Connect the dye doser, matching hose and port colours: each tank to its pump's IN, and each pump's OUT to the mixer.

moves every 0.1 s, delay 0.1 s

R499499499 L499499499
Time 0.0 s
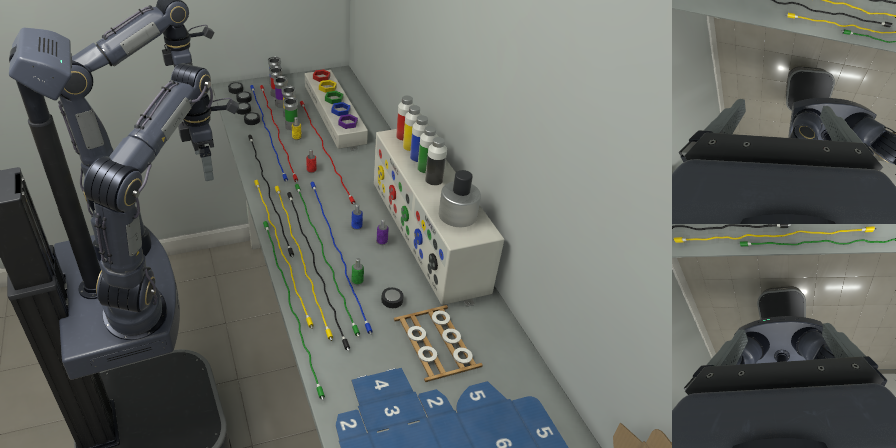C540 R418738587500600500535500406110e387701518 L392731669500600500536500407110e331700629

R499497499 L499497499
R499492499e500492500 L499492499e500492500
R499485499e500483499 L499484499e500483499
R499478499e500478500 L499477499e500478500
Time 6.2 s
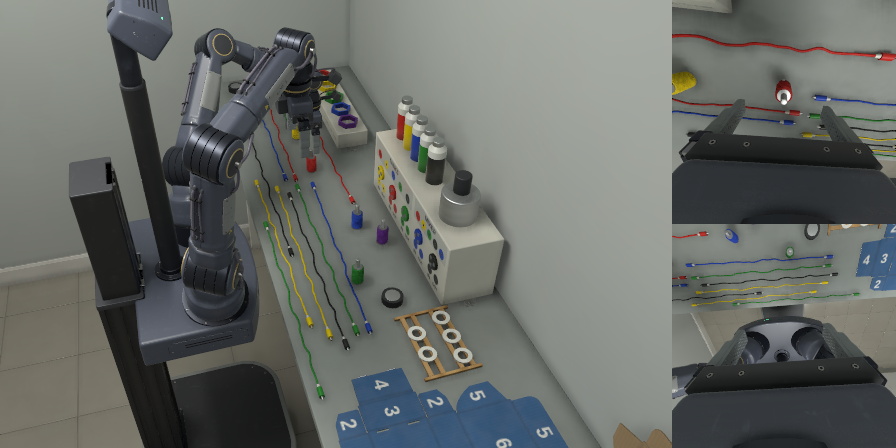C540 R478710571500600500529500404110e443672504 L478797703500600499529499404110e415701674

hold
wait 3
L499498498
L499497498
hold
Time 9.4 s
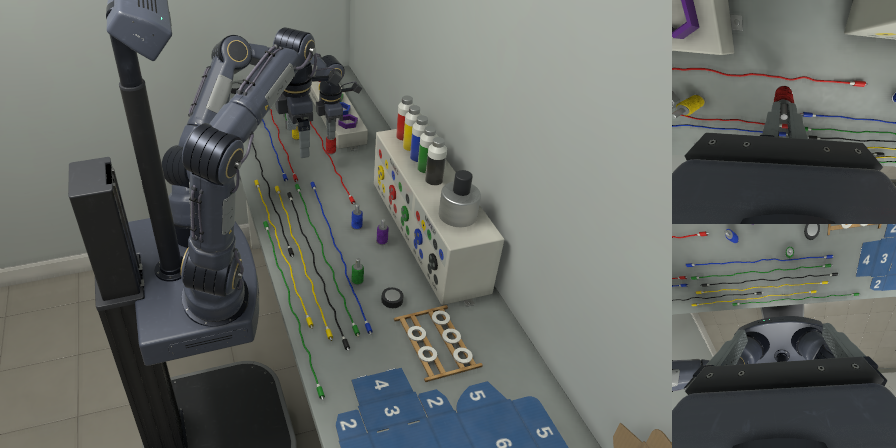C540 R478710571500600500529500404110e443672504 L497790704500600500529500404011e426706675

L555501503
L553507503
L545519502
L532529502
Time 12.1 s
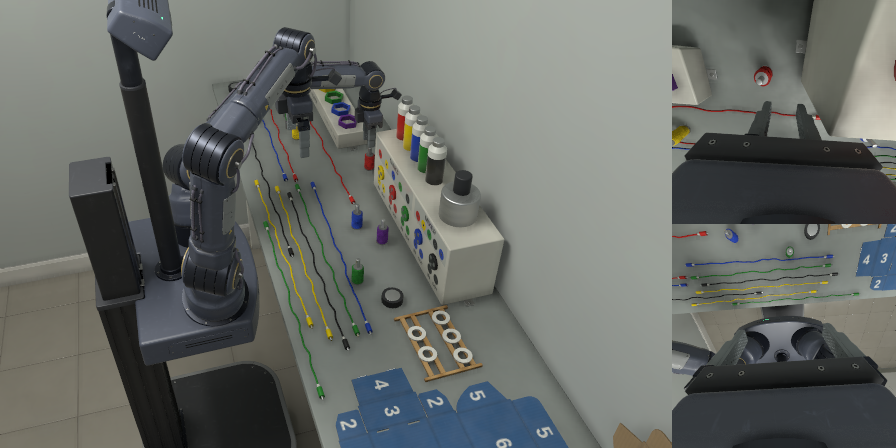C540 R478710571500600500529500404110e443672504 L524791692500600500529500404036e450718669

L491501442
L490502443
L490502445
L490503444e500488489
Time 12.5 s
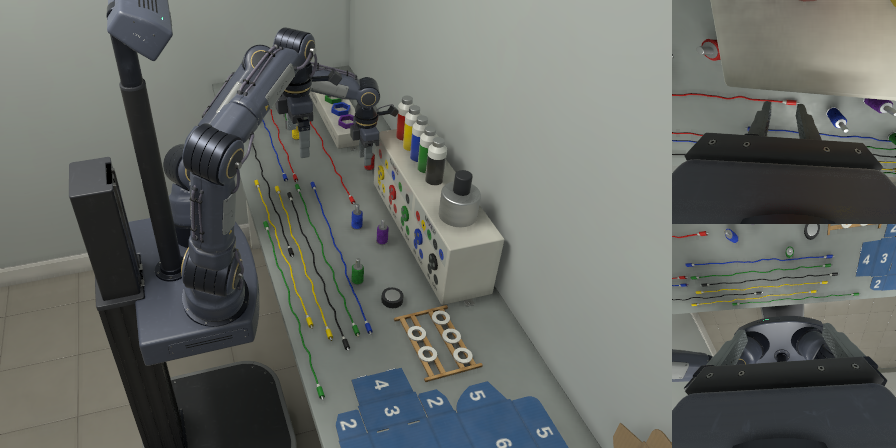C540 R478710571500600500529500404110e443672504 L520791664500600500529500404036e446706662

L490504445
L490505446
L491506449
L492508457
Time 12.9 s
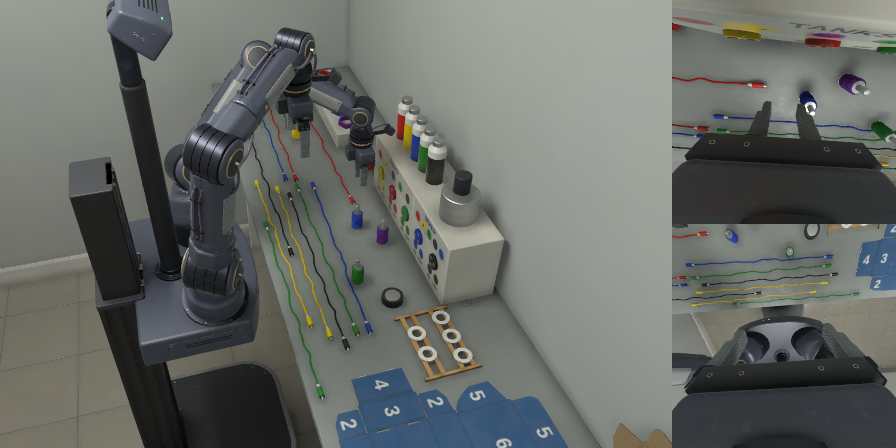C540 R478710571500600500529500404110e443672504 L517793644500600500529500404036e447702658

L495510471
L497508484
L498503494
hold
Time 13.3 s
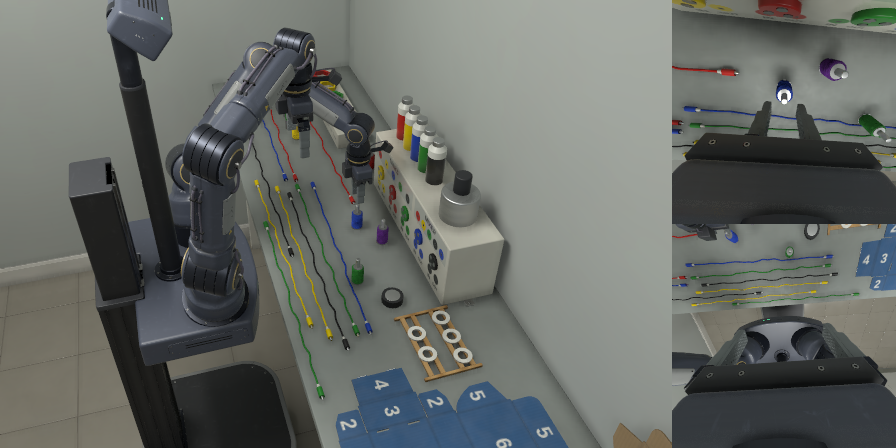C540 R478710571500600500529500404110e443672504 L515797631500600500529500404036e450701654

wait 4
L499500500
hold
L499500500
hold
hold
L500508500
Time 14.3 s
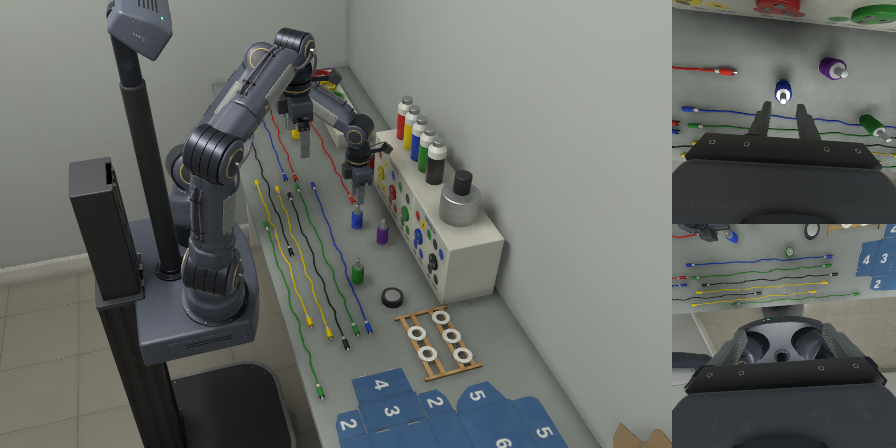C540 R478710571500600500529500404110e443672504 L515797631500600500529500404036e450702654

L500517501
L499521501
L499518500e508511503
L499514499e506510503
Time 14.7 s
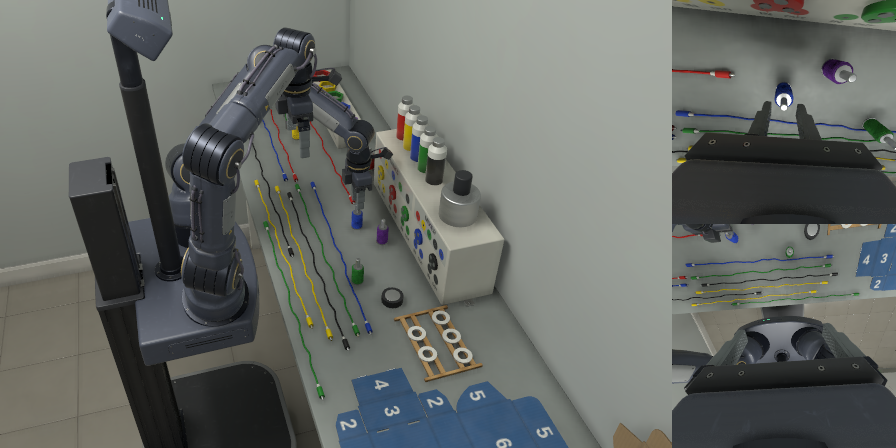C540 R478710571500600500529500404110e443672504 L515804631500600500529500404036e452704655

L499512499
L500506499
hold
hold
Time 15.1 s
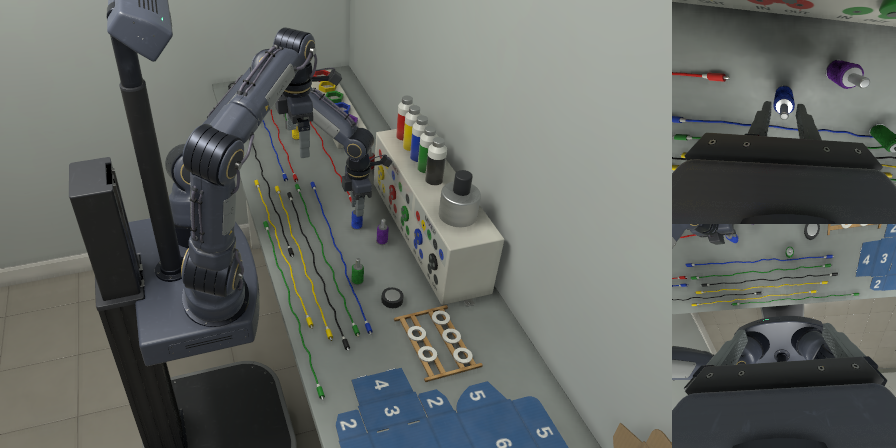C540 R478710571500600500529500404110e443673504 L515809631500600500529500404036e454707655

L499500500500500500465
hold
hold
hold
hold
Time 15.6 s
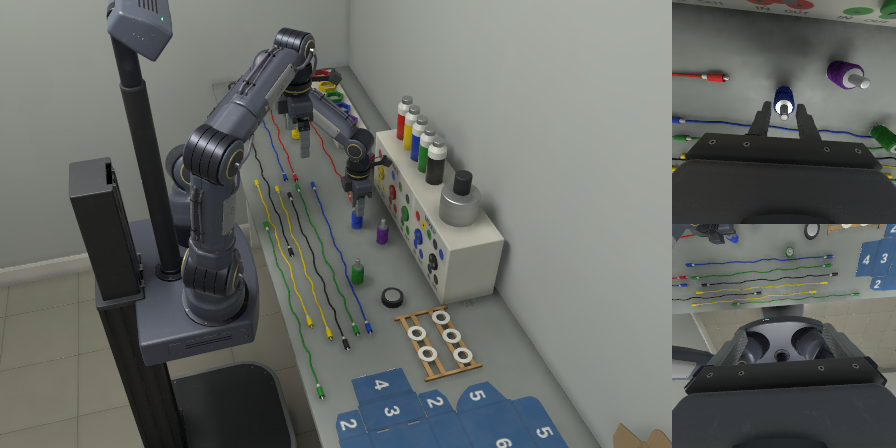C540 R478710571500600500529500404110e443673504 L515809631500600500529500404030e454707655

hold
L499499499
hold
hold
hold
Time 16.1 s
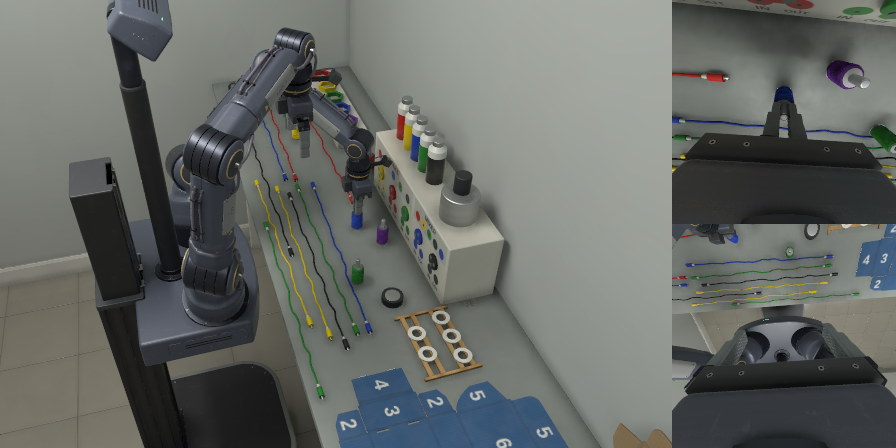C540 R478710571500600500529500404110e443673504 L515809631500600500529500404010e454707655

L499486501
L499473504
L500464515
L500460527
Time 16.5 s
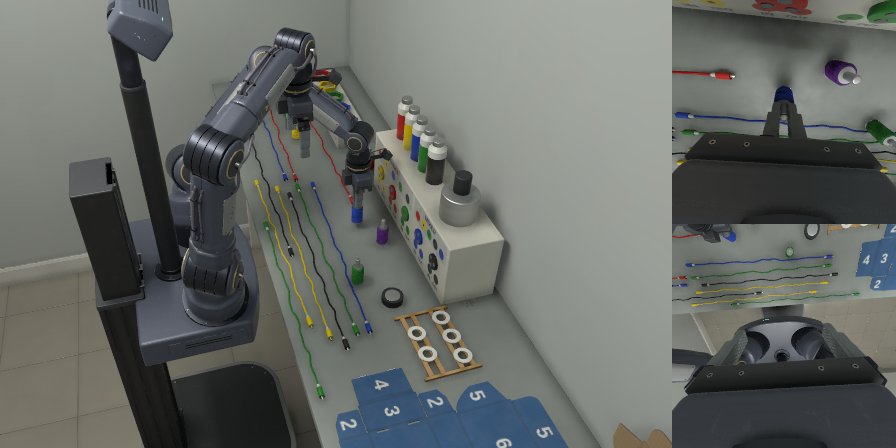C540 R478710571500600500529500404110e443673504 L515802632500600500529500404010e452705655

L500463539
L500469545
L501474549
L501478550e490503513
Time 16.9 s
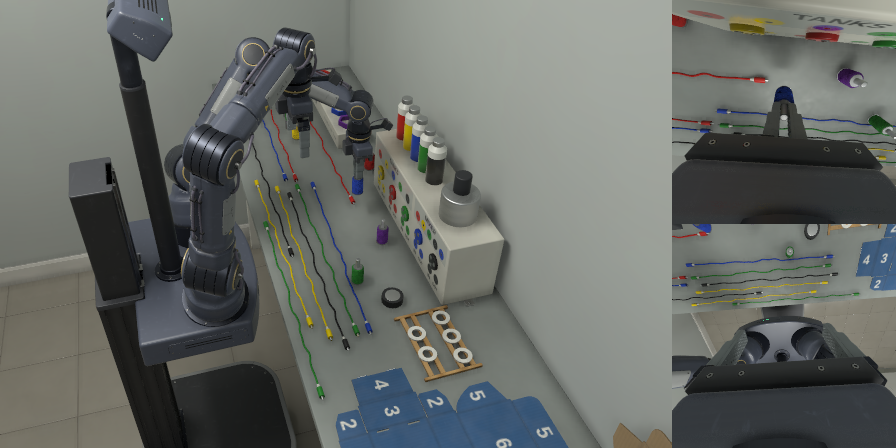C540 R478710571500600500529500404110e443673504 L515787650500600499529499404010e443700659

L501480551e493506513
L501482552e496508512
L501485551e499510510
L501486552e502513510
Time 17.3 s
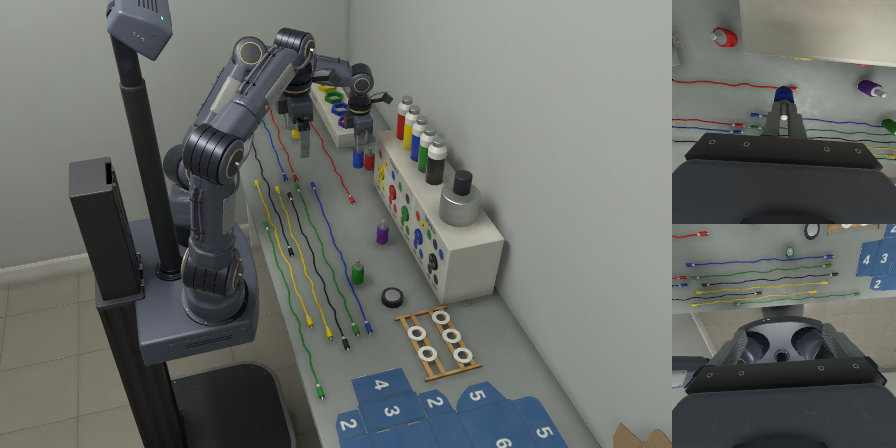C540 R478710571500600500529500404110e443672504 L516779675500600499529499404010e440703665

L501487553
L501489554
L501492554
L501496554
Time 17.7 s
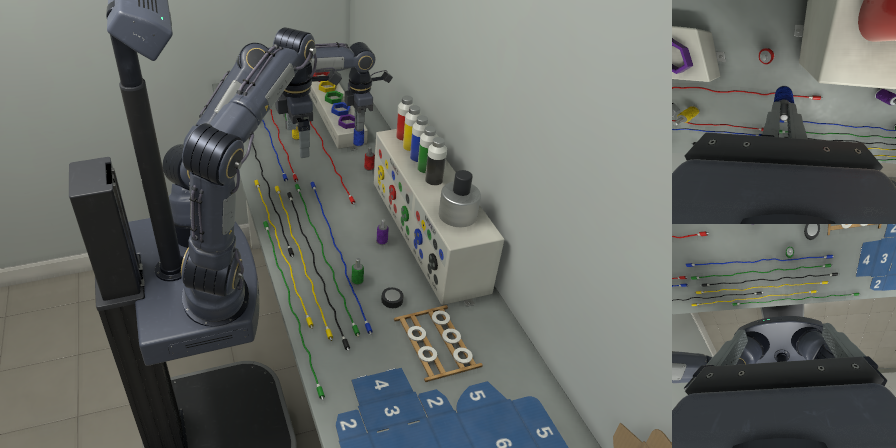C540 R478710571500600500529500404110e443672504 L517774695500600499529499404010e442709668

L501502547
L501508537
L501514532
L500529525
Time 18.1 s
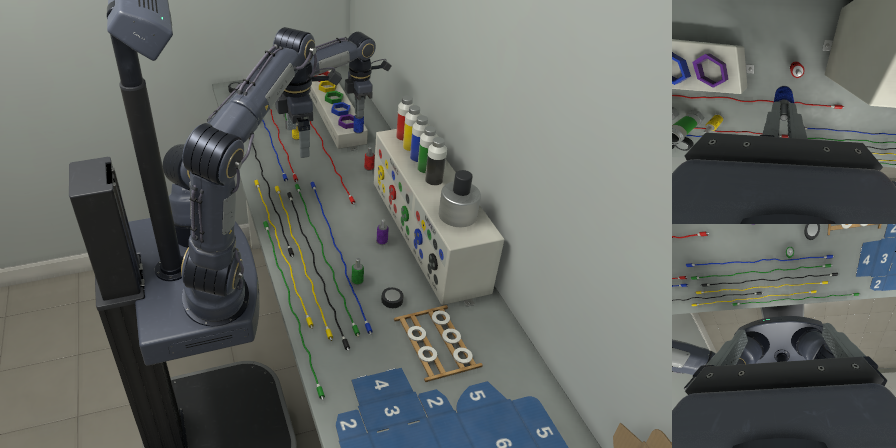C540 R478710571500600500529500404110e443672504 L517778716500600499529499404010e454727670

L500543518
L499550509
L500549502
L499541499
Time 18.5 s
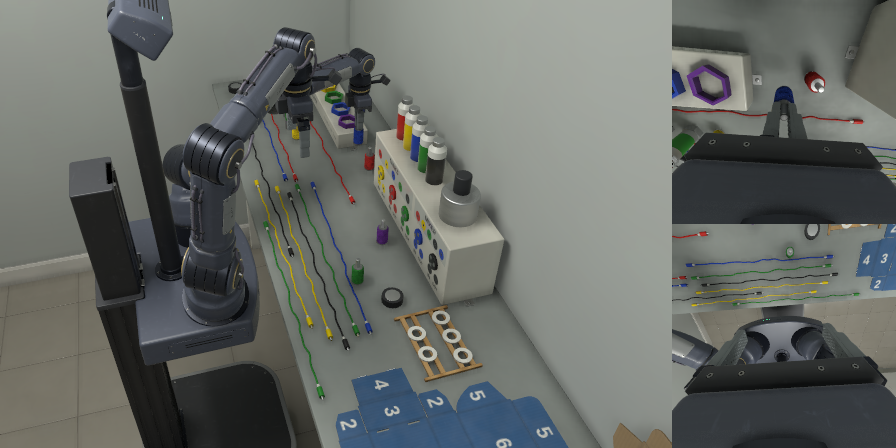C540 R478710572500600500529500404110e443672504 L517795721499600499529500404010e456736672

L499531498
L499521498
L500513498
hold
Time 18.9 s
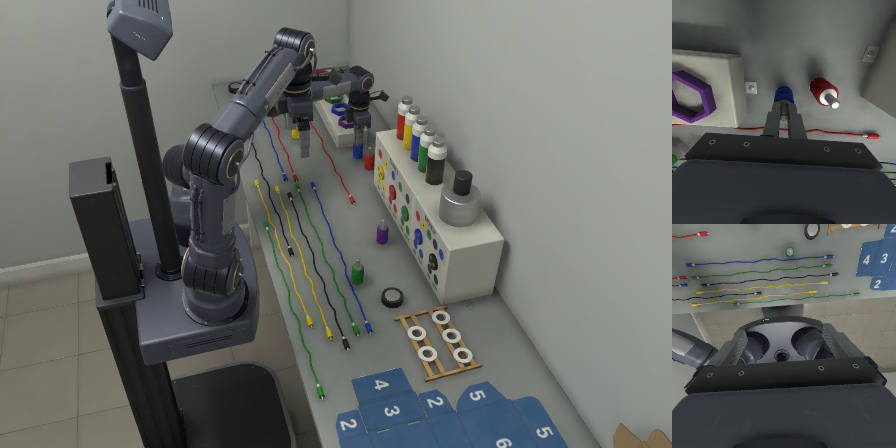C540 R478710571500600500529500404110e443672504 L517808721500600500529500404010e454740674

L499500499
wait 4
L499499498
hold
hold
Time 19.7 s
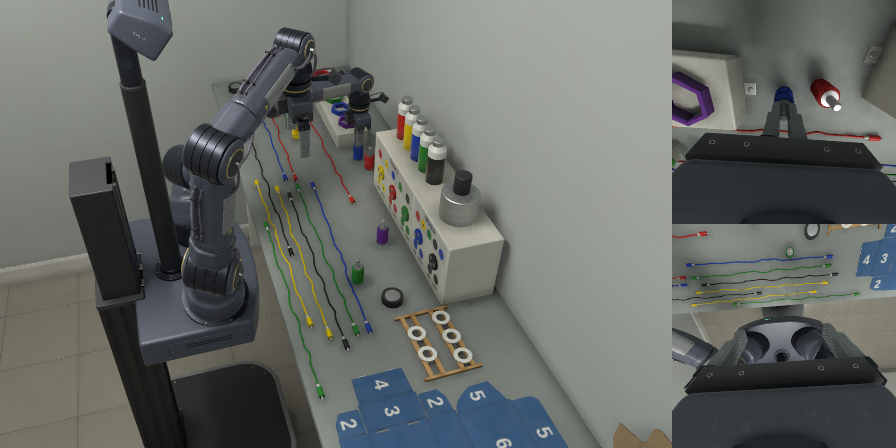C540 R478710571500600500529500404110e443672504 L517809721500600500529500404010e454740675

L499499498500500500516
hold
hold
hold
hold
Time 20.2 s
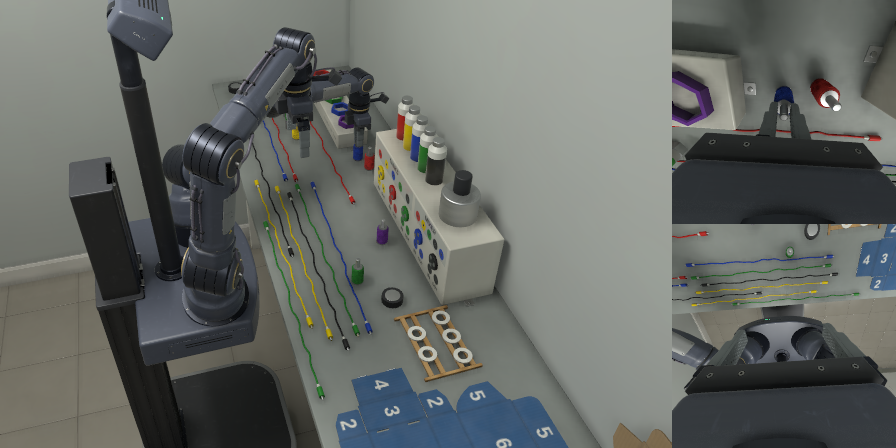C540 R478710571500600500529500404110e443672504 L517809721500600500529500404024e454740675

hold
L499496498
L499485498
L499472497500500500507
L500462494
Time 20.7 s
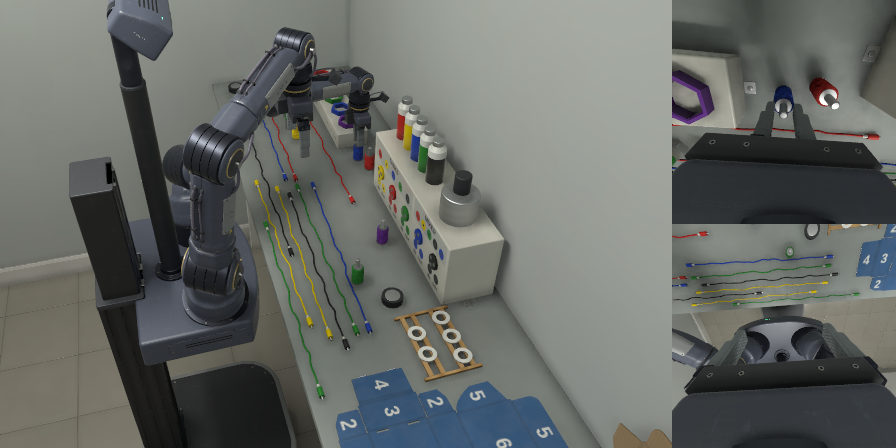C540 R478710571500600500529500404110e443672504 L517805720500600500529500404026e454738674

L501459485501500500509e493475497
L503469468
L505484453500500500500
L506493446
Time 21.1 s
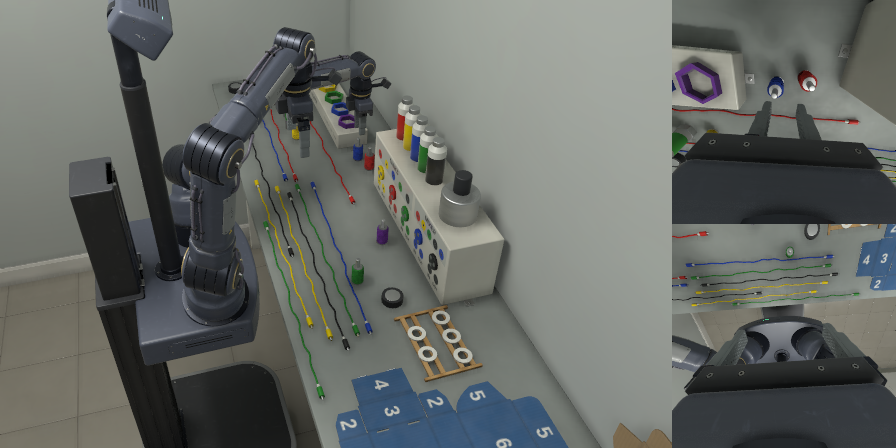C540 R478710571500600500529500404110e443672504 L518792714500600501529501404035e451728673

L507496446
L507498446
L506499445
L506500446
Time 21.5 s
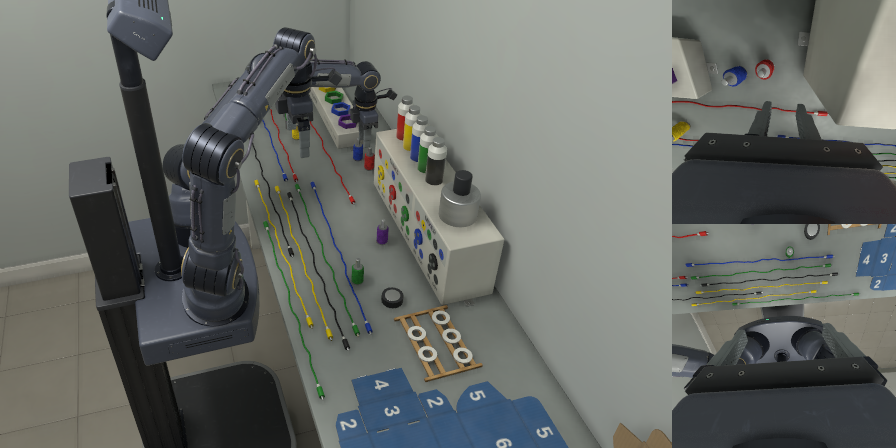C540 R478710571500600500529500404110e443672504 L522791691500600500529500404035e448716669

L507501445e505490488
L507501445e507493488
L507501446
L506501446
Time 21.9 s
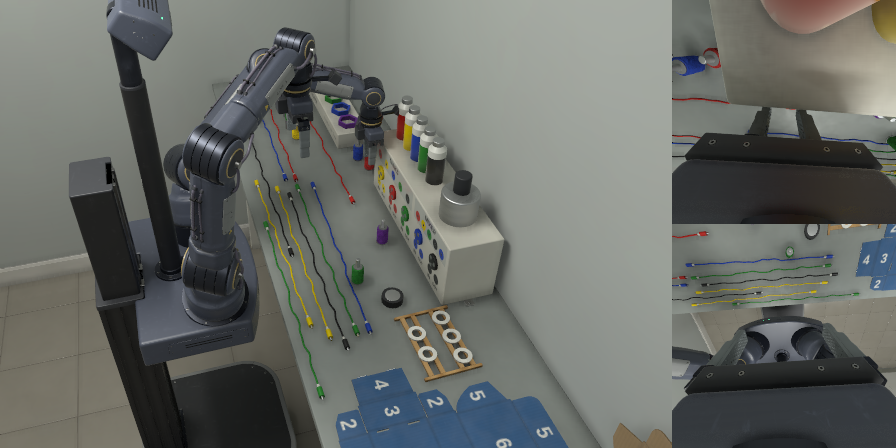C540 R478710571500600500529500404110e443672504 L525791669500600500529500404035e449711664

L506502447
L507503446
L506503447
L507503446e516502481
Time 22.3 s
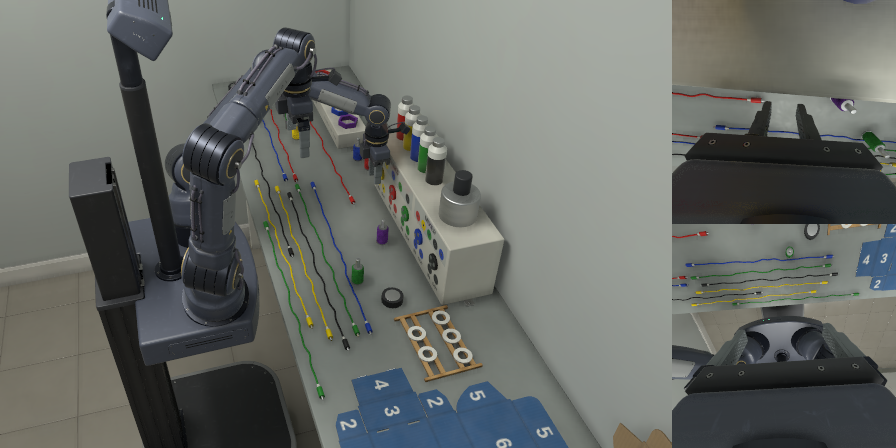C540 R478710571500600500529500404110e443672504 L528793646500600500529500404035e455708656

L507504446e517504480
L506505449e517505479
L505505455
L504507468
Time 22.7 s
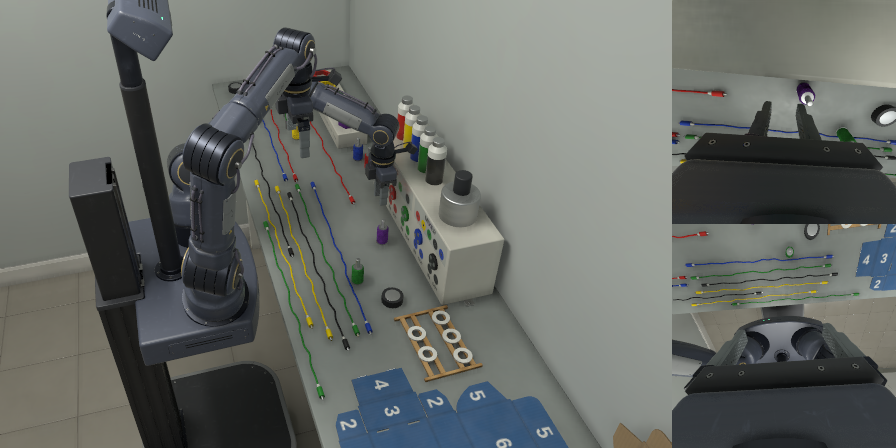C540 R478710571500600500529500404110e443672504 L531795623500600500529500404035e462709647

L502508480
L500505492
L499501497
hold
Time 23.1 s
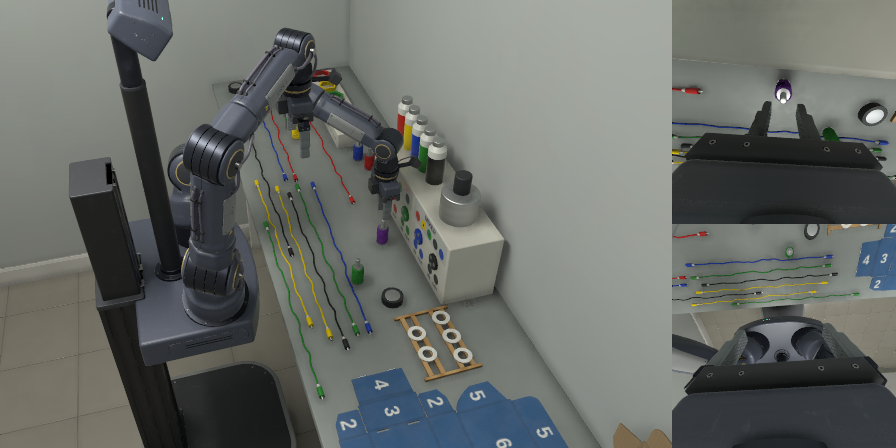C540 R478710571500600500529500404110e443672504 L533798614500600500529500404035e465711642

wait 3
L499499501
hold
L499500501
hold
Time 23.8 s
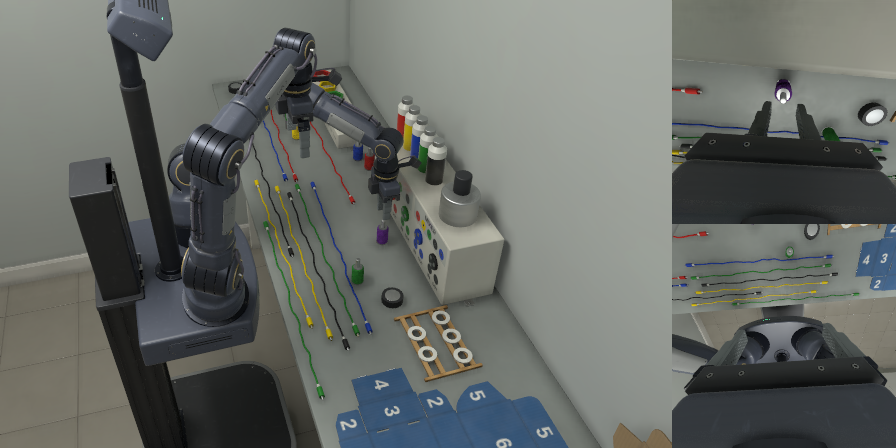C540 R478710571500600500529500404110e443672504 L533797614500600500529500404035e465711642

hold
L499501500
L499508500
L500516501
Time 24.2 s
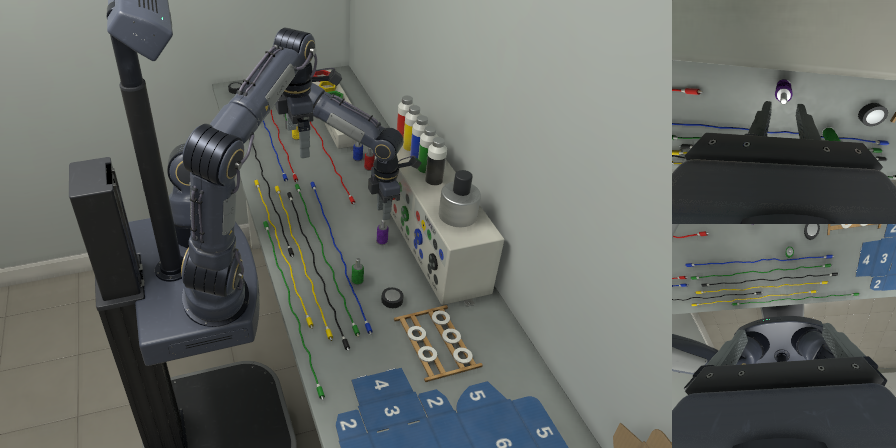C540 R478710571500600500529500404110e443672504 L533798614500600500529500404035e465711642

L500518501
L500517500
L499515500
L499513500
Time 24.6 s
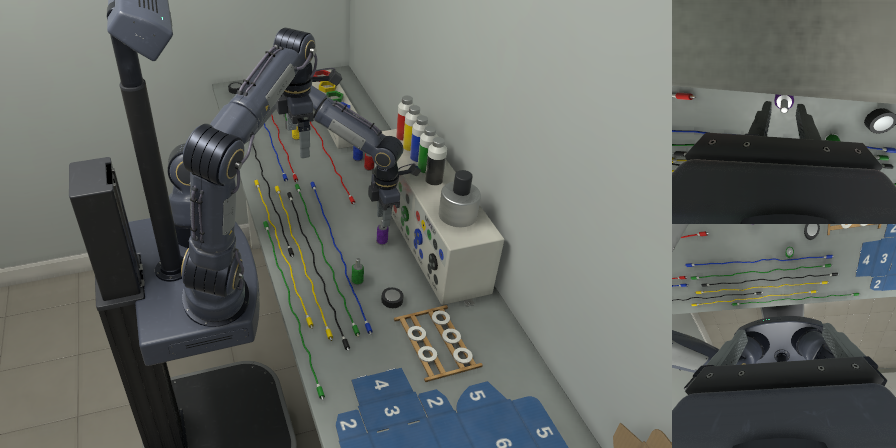C540 R478710571500600500529500404110e443672504 L533805614500600500529500404035e468714642

hold
hold
L499499500
L499499499500500499465
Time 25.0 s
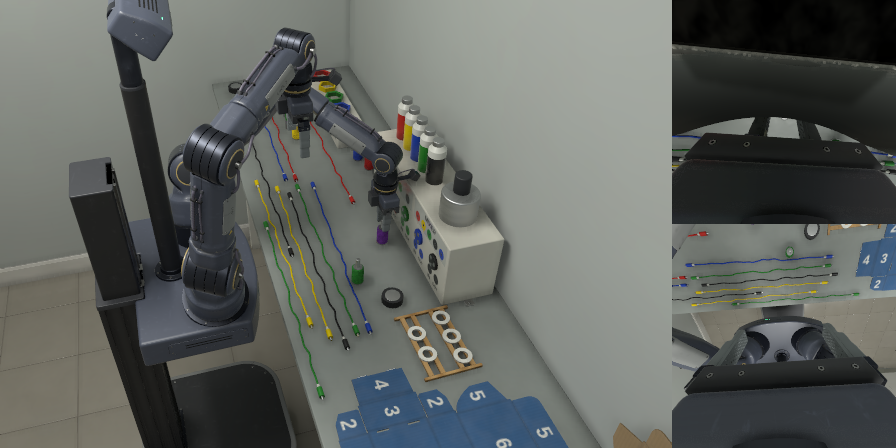C540 R478710571500600500529500404110e443672504 L533809615500600500529500404035e468715642

hold
hold
hold
hold
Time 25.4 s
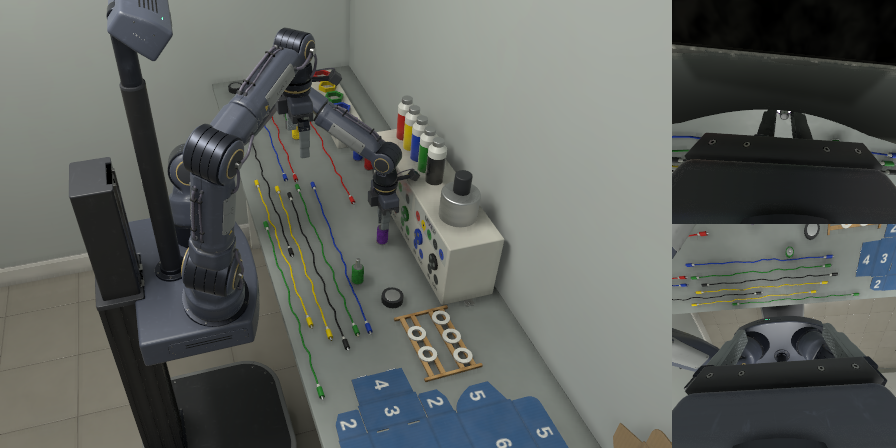C540 R478710571500600500529500404110e443672504 L533809614501600500529500404013e468715642

hold
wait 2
L499488500
L499474500
L499460502
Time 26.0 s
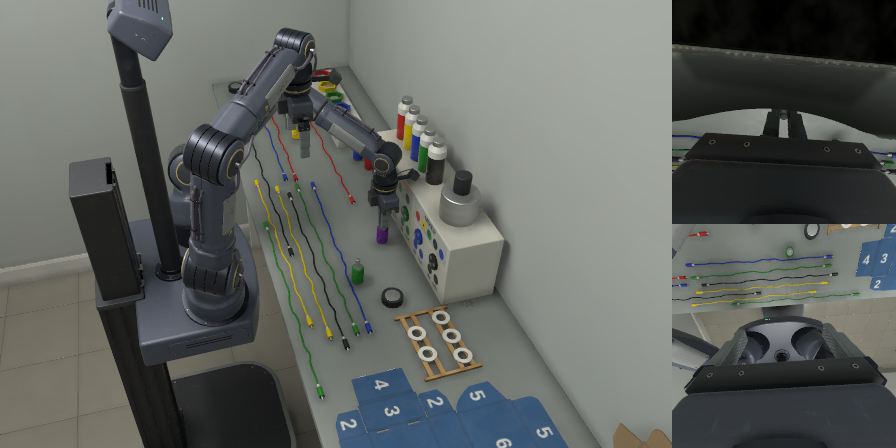C540 R478710571500600500529500404110e443672504 L533807615500600500529500404011e468714642

L497452505e487484504
L496449512
L495451520
L494456527
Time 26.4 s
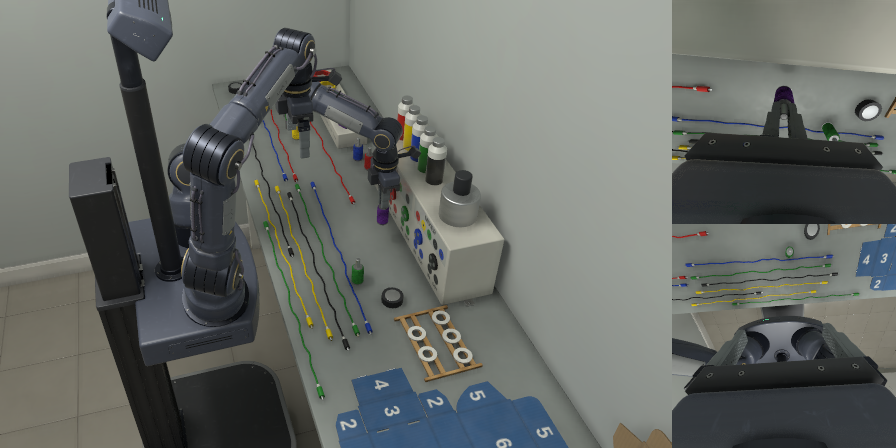C540 R478710571500600500529500404110e443672504 L532788617501600500529500404011e462707644

L493461534
L491470541
L490475546
L490482549
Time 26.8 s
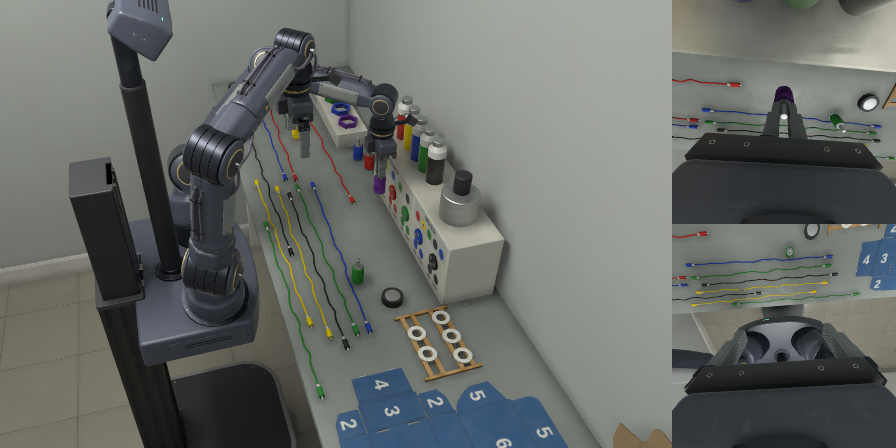C540 R478710571500600500529500404110e443672504 L530772631501600500529500404011e454701648

L490487551
L489493552e488504518
L489496551e490506518
L489499551
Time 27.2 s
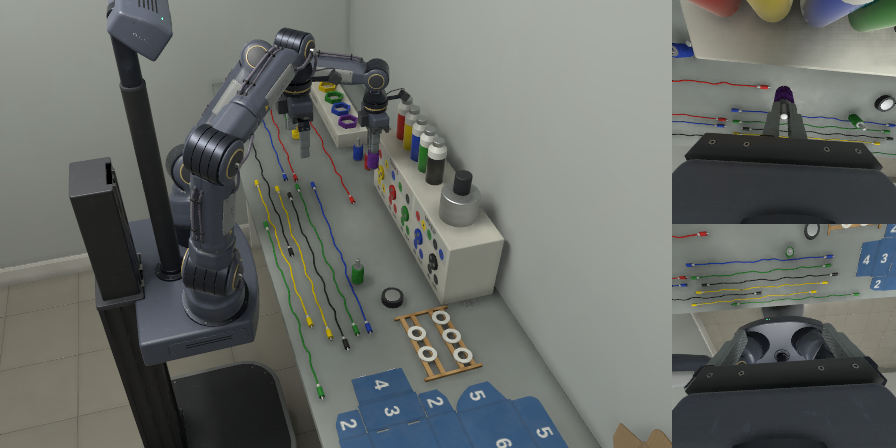C540 R478710571500600500529500404110e443673504 L525766653501600500529500404011e447700655

L489500550
L489503552
L489506551
L489510550
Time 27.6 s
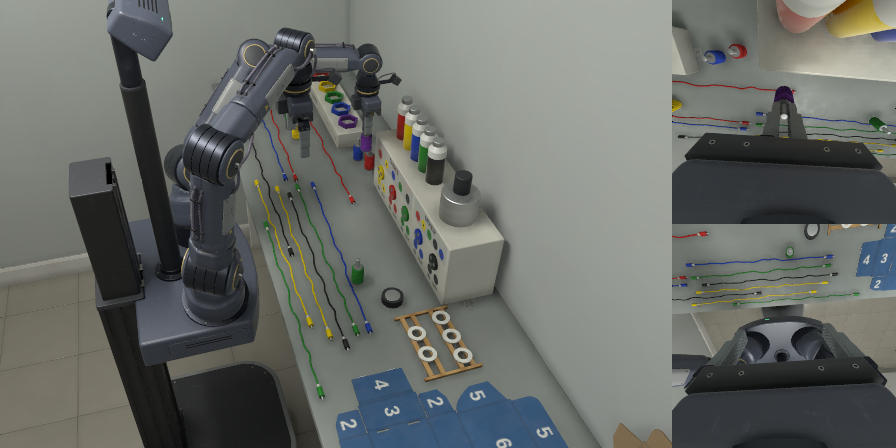C540 R478710571500600500529500404110e443673504 L521767675501600500529500404011e443703662

L490514549
L491522544
L492529537
L494540527e502523516
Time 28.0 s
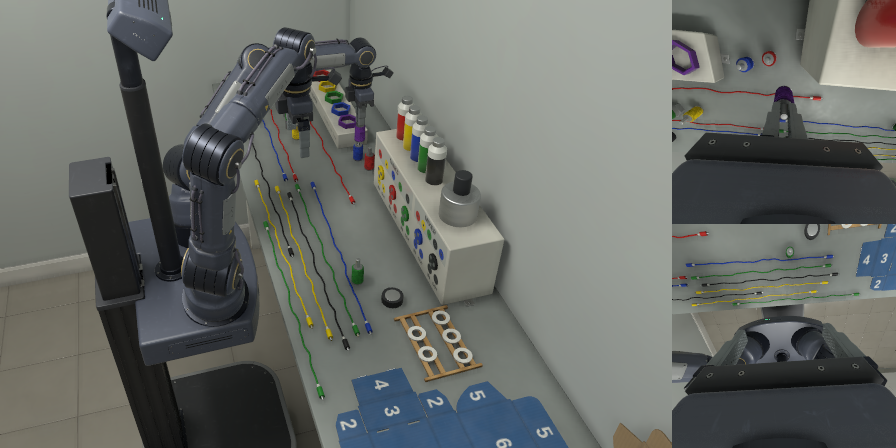C540 R478710571500600500529500404110e443673504 L516775698500600500529500404011e444712669

L497547514
L498550504
L499548500
L500538499
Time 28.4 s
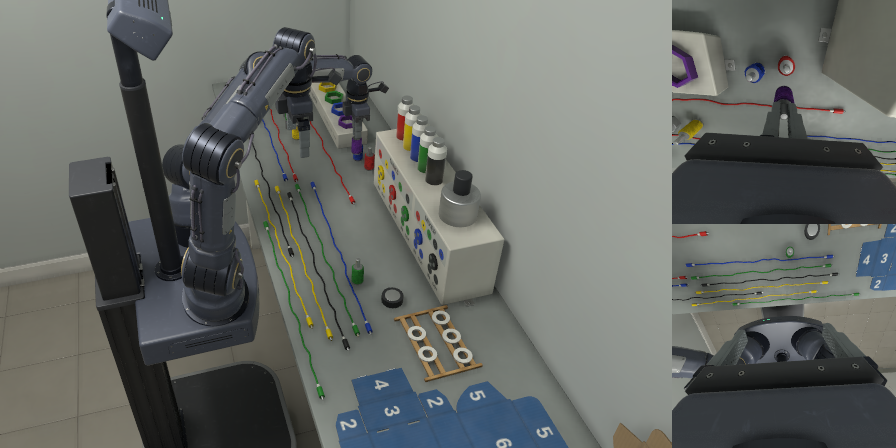C540 R478710572500600500529500404110e443672504 L515793704500600500529500404011e444719673

L499529499
L499519498
L499512498
L500505499
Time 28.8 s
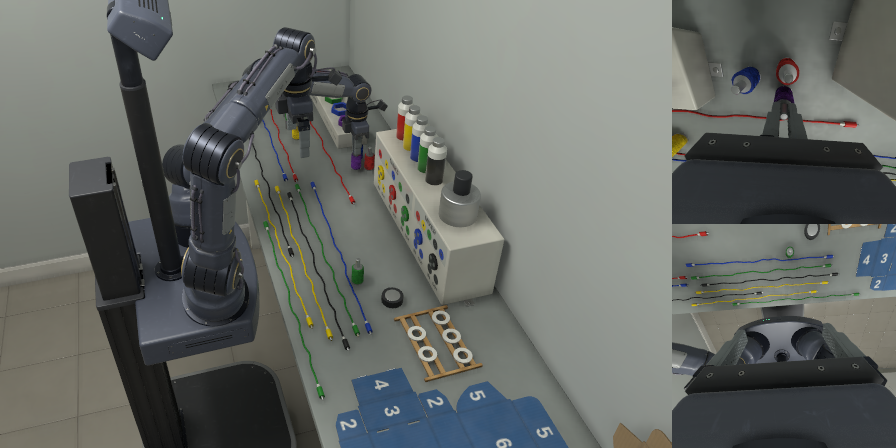C540 R478710571500600500529500404110e443672504 L515807704501600500529500404011e446724675

L500501499
hold
hold
L499499499500500500516
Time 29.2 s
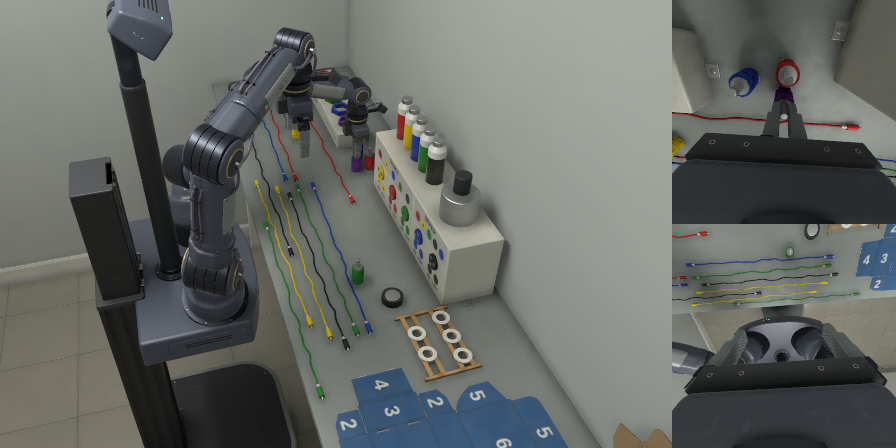C540 R478710571500600500529500404110e443672504 L515809704500600500529500404011e446725675

hold
hold
hold
hold
hold
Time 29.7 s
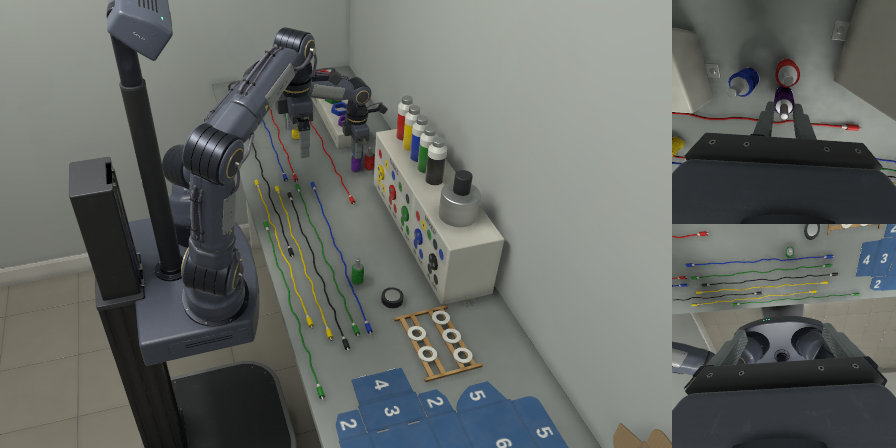C540 R478710571500600500529500404110e443672504 L515809704500600500529500404027e446725675

L499492498
L499481498
L500468496500500500506
L499459492
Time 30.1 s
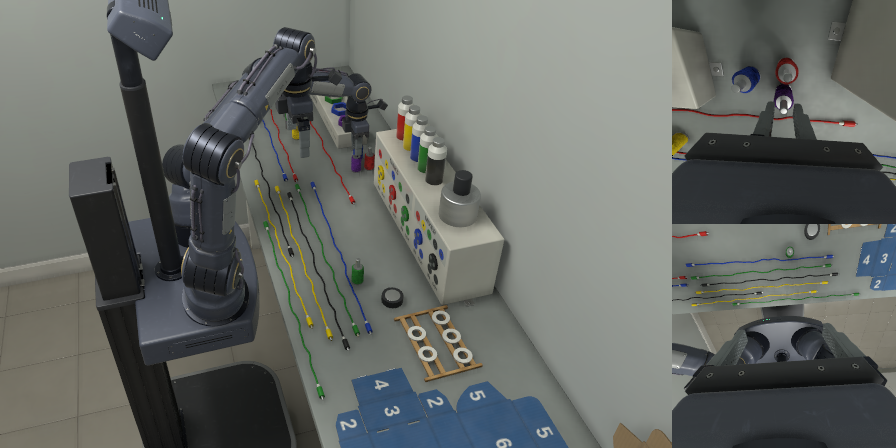C540 R478710571500600500529500404110e443672504 L515804703500600500529500404027e446723675

L499462479500500500508e492479493
L498477461
L498490449
L499494444
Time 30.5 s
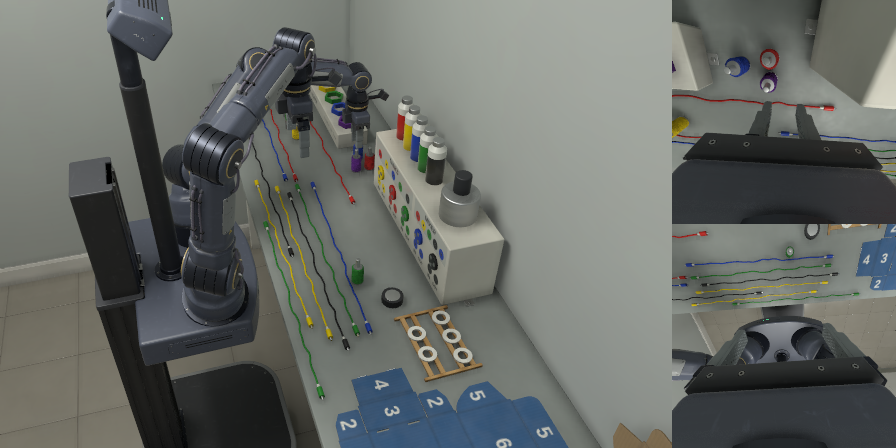C540 R478710571500600500529500404110e443672504 L515792692501600500529500404035e442714672

L499497446
L498498445
L498499446
L498500446e504491488
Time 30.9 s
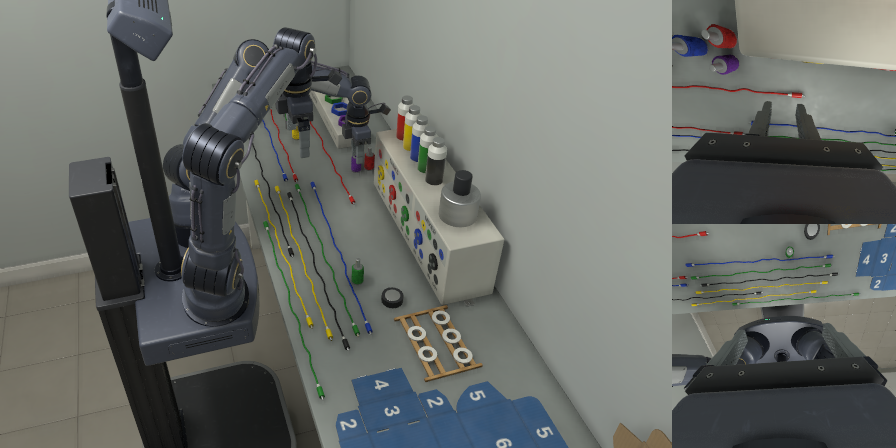C540 R478710571500600500529500404110e443672504 L515790669500600500529500404035e441705665

L498500446e506493489
L498500445e508494487
L499500445
L498501445
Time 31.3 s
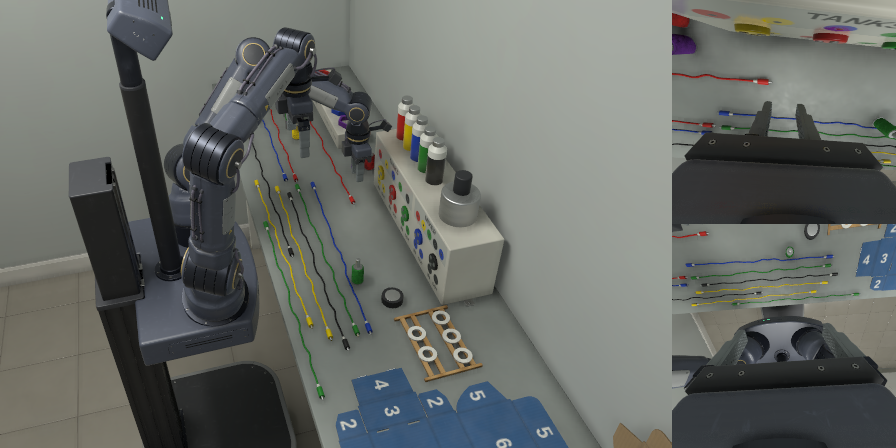C540 R478710571500600500529500404110e443672504 L515791643500600500529500404035e444700658

L498501446
L498502445
L499502446
L498502445
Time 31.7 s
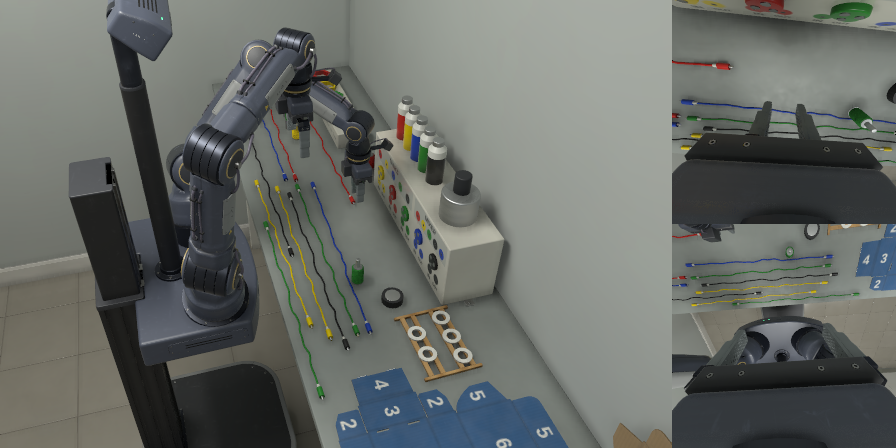C540 R478710571500600500529500404110e443672504 L515792620500600500529500404035e450699649

L498502447e517503479
L498503448e518505479
L498503446
L499503446
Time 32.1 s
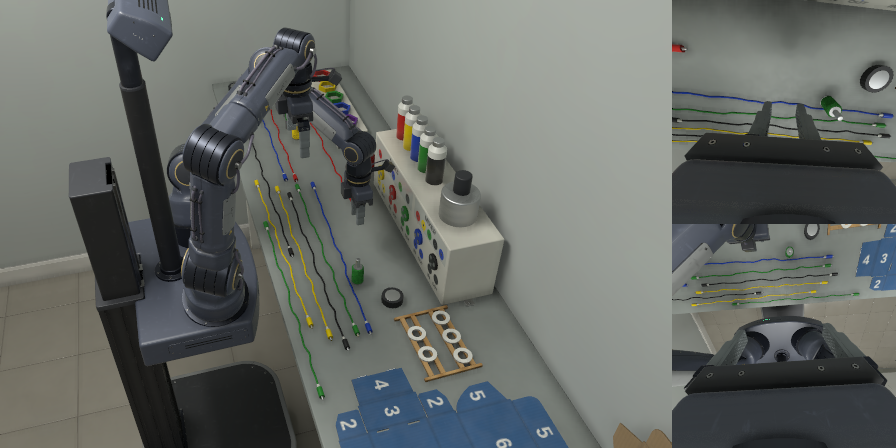C540 R478709571500600500529500404110e443673504 L514793600500600500529500404035e456699642

L498504447
L498505451
L498506459
L499507472
